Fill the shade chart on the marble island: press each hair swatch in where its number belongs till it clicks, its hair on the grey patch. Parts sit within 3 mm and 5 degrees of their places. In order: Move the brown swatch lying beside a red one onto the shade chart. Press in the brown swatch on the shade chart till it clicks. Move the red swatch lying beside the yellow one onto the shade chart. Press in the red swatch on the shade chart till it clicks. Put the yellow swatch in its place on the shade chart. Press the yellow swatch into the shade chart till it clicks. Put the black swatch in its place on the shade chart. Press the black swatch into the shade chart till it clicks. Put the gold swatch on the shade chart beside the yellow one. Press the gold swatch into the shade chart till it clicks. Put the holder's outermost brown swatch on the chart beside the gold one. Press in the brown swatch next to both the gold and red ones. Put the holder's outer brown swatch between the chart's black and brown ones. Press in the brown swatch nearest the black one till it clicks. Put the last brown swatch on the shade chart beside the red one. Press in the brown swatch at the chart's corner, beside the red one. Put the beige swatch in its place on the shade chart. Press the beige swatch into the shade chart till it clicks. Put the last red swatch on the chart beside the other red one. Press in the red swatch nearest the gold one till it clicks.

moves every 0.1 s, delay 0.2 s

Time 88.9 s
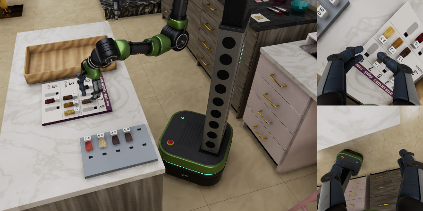C541 R427682688498600500490500600126t500425646i512574647m488574647e505617670 L421682475480596479414494551032t500525646i512476647m488476647e513644532

L533499472499477497500
L533499473499477496500
L532499474499477495500
L533500474498477495500
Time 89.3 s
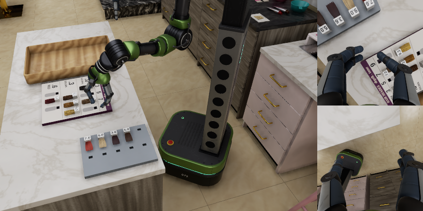C541 R427682688498600500490500600126t500425646i512574647m488574647e505617670 L433682465488596475403495525032t500525646i512476647m488476647e517645534

L532500475498477495500
L533502475498477495500
L533503476499478496500
L533506476500480496500
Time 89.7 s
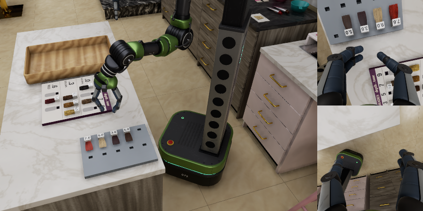C541 R427682688498600500490500600126t500425646i512574647m488574647e505617670 L445682455502596472400501497032t500525646i512476647m488476647e518645535

L531509477500483497500
L528513480499488498500
L524517484
L518517490
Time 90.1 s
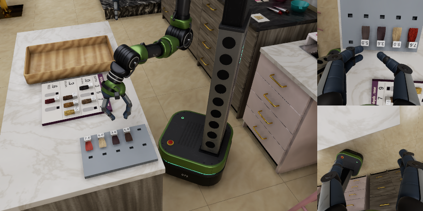C541 R427682688498600500490500600126t500425646i512574647m488574647e505617670 L455684448512596473403505475032t500525646i512476647m488476647e518645534

L511515494500500500500
L504510498
L502507500
L501504500
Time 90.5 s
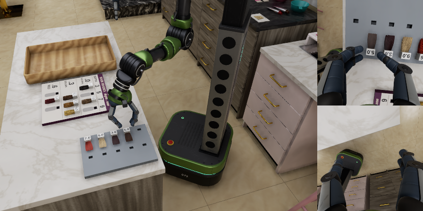C541 R427682688498600500490500600126t500425646i512574647m488574647e504617670 L461691443514595473405505470032t500525646i512476647m488476647e519645534

hold
L501500500
hold
hold
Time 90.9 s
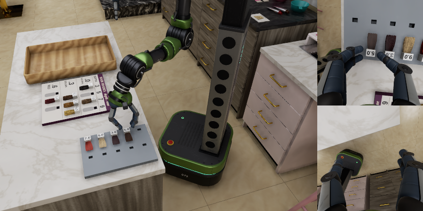C541 R427682688498600500490500600126t500425646i512574647m488574647e504617670 L461692443514595473405505470032t500525646i512476647m488476647e519645534

L501508500
L501515500
L501519500
L501516500
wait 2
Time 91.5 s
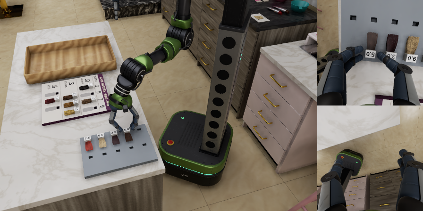C541 R427682688498600500490500600126t500425646i512574647m488574647e504617670 L461696443514595473405505470032t500525646i512476647m488476647e519645534

hold
Lt500495500i500505500m500505500
hold
L501501501t500495500i500505500
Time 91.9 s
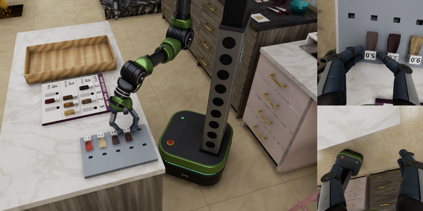C541 R427682688498600500490500600126t500425646i512574647m488574647e504617670 L461698443514595473405505470032t500525646i512476647m488476647e519645534

Lt500497500i500504500m500505500
Lt500495498i500504499m500503499
Lt500491496i500507497m500507498
L501502500t500487495i500510496m500509497
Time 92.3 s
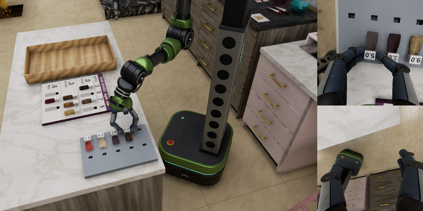C541 R427682688498600500490500600126t500425646i512574647m488574647e504617670 L461698443514595473405506471024t500521646i512480647m488479647e519645534

Lm500509497
L501498500m500510497
L501493500
L501485500t500491497i500509497m500507498
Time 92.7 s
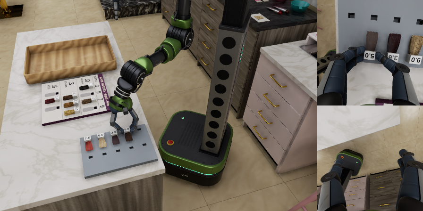C541 R427682688498600500490500600126t500425646i512574647m488574647e504617670 L461699443514595473405506471021t500518645i512481646m488480646e519645534

L501477500t500493498i500507498m500506499
L502477500
L502485500
hold
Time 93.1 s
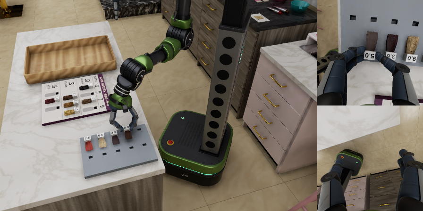C541 R427682688498600500490500600126t500425646i512574647m488574647e504617670 L461695443514595473405505470021t500519645i512481646m488480646e519645534

hold
hold
L496491503500502500500
L491483505500505501500
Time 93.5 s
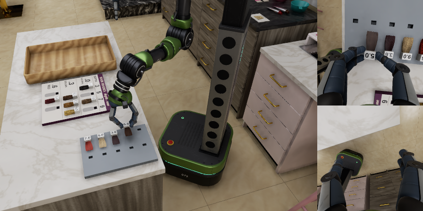C541 R427682688498600500490500600126t500425646i512574647m488574647e504617670 L461691443514595473405505470021t500519645i512481646m488480646e519645534

L484479510500511501500
L478482513500516501500
L473486517500520502500
L471489519501522503500
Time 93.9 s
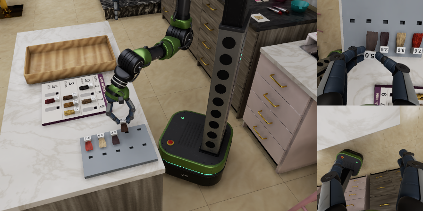C541 R427682688498600500490500600126t500425646i512574647m488574647e504617670 L457686445511595472402505478021t500519645i512481646m488480646e518645534

L471492521501522504500
L472495521501523504500
L473497523501523504500
L474498524501523503500
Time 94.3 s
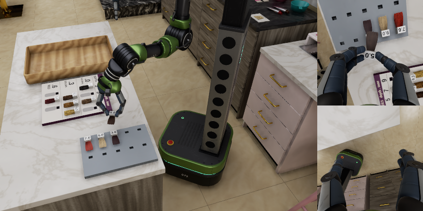C541 R427682688498600500490500600126t500425646i512574647m488574647e504617670 L447683452500596471400502505021t500519645i512481646m488480646e517645533

L475498525501523503500
L476499526500523502500
L477499528500523501500
L477499530499522499500
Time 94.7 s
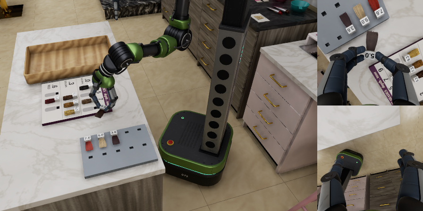C541 R427682688498600500490500600126t500425646i512574647m488574647e505617670 L437682460489596473405498533021t500519645i512481646m488480646e516645533

L478499531499522498500
L480499532499523498500
L481499533498523498500
L482500534498523498500
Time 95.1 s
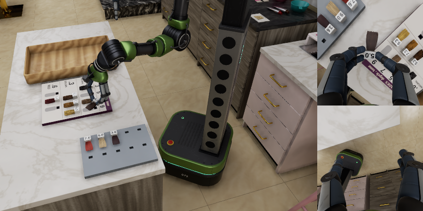C541 R427682688498600500490500600126t500425646i512574647m488574647e505617670 L428682471484596476418500557021t500519645i512481646m488480646e515644532

L484500535498522498500
L486501536498522498500
L487502537499523499500
L489504538499523499500
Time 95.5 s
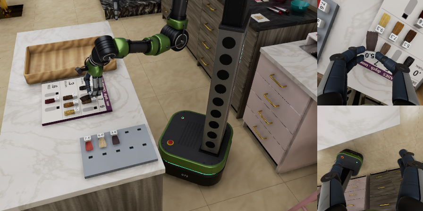C541 R427682688498600500490500600126t500425646i512574647m488574647e505617670 L421682483480595478437504578021t500519645i512481646m488480646e513644532

L491505536500521499500
L493507534500518500500
L494512531500512500500
L496516527
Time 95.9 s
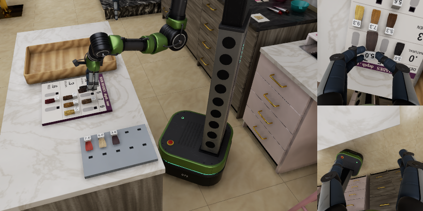C541 R427682688498600500490500600126t500425646i512574647m488574647e505617670 L417684497476596483460506592021t500519645i512481646m488480646e511644533

L498516519
L499513511
L500509504
L501506501
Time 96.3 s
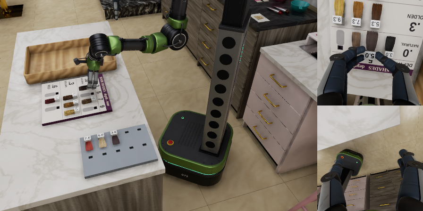C541 R427682688498600500490500600126t500425646i512574647m488574647e505617670 L416689505475596485468507594021t500519645i512481646m488480646e512644535

L501504500
hold
hold
hold
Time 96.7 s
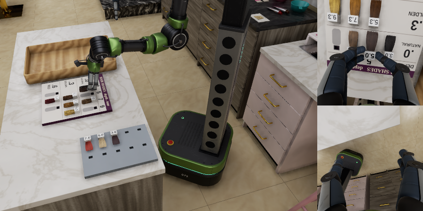C541 R427682688498600500490500600126t500425646i512574647m488574647e505617670 L415692506475596485467506594021t500519645i512481646m488480646e513644535

L501504500
L501509500
L501512500
L501511500
L501509500499500500500
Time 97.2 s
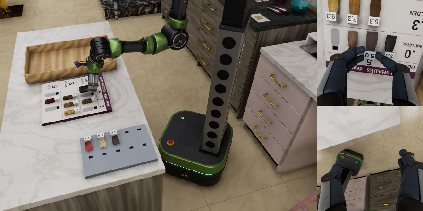C541 R427682688498600500490500600126t500425646i512574647m488574647e505617670 L415693506475596485467506594021t500519645i512481646m488480646e513644535

L501507500
L501505500
L501505500
hold
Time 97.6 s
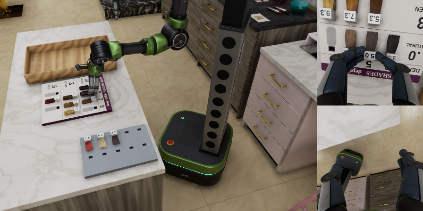C541 R427682688498600500490500600126t500425646i512574647m488574647e505617670 L415697506475595484467507594021t500519645i512481646m488480646e513644535

L501502500
Li500508498m500507498
Lt500491497i500509497m500508497
Lt500490497i500510497m500509497
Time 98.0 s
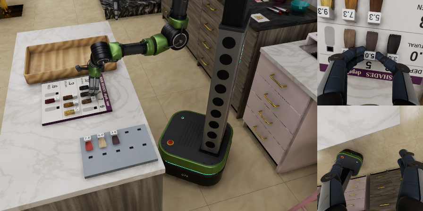C541 R427682688498600500490500600126t500425646i512574647m488574647e505617670 L415698506475595484467507594021t500519645i512481646m488480646e513644535

Lt500492498i500508498m500507498
Lt500497499i500502499m500502499
Lt500501500i500499500m500499500
Lt500502500i500498500m500498500
Lt500504500i500497500m500497500
Li500497500m500497500
hold
Lt500503500m500497500
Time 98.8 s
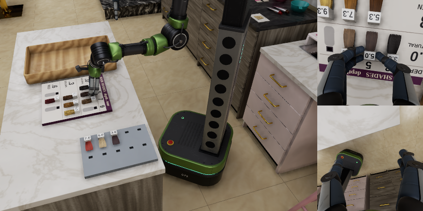C541 R427682688498600500490500600126t500425646i512574647m488574647e505617670 L415699506475595484467507594026t500521645i512478646m488478646e513644535

L501498500m500498501
L501490500m500498501
L500482501m500499501
L497482505502501501500t500501501m500501500
L493488509504502502500
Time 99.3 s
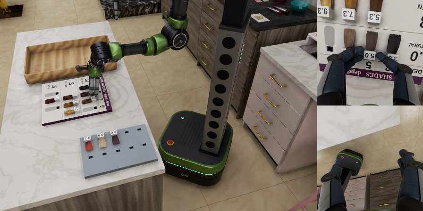C541 R427682688498600500490500600126t500425646i512574647m488574647e505617670 L415698506475595484467507594031t500524645i512477647m488475647e513645535

L491496511505503502500i500499500
L491500511505503502500
L494505508504502501500
L498509504
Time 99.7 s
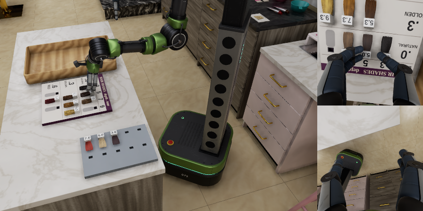C541 R427682688498600500490500600126t500425646i512574647m488574647e505617670 L413693508473596488469503595032t500525645i512476647m488476647e512644535

L501512501
L502515501
L501518501
L501520502m500499503
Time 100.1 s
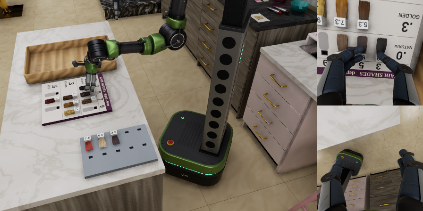C541 R427682688498600500490500600126t500425646i512574647m488574647e505617670 L411694510472596491471501596032t500525645i512476647m488476645e510644534

Lm500499504
L502518502m500498506
hold
Lm500498507
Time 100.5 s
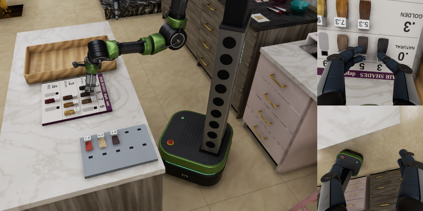C541 R427682688498600500490500600126t500425646i512574647m488574647e504617670 L411695510472595489471502596032t500525645i512476647m488477642e510644534

Lm500497508
L502516502
L502507502m500496508
L502496501m500498505
